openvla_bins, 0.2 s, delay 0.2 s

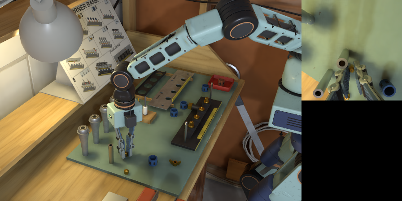R -82 165 1232, -2 85 53, 88 -24 41, 12. Base. Camera 835, 2 -85 -53

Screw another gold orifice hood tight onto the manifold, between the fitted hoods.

149 111 136 129 60 86 0 128 128 128
